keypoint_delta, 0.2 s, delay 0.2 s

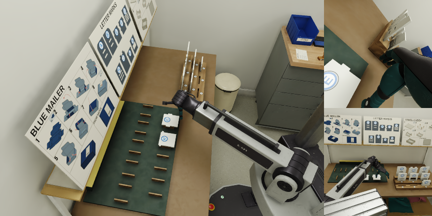R 146 1057 937, 14 99 -1, 18 -1 98, 93, tips 15 -15 119, 21 109 116, 4 111 120, -12 111 117, -28 107 95. Base. Camera 1139, 2 75 67, 100 -3 0

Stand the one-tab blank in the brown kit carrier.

R405521473553484491551488482t500500500l500500500 B500500500
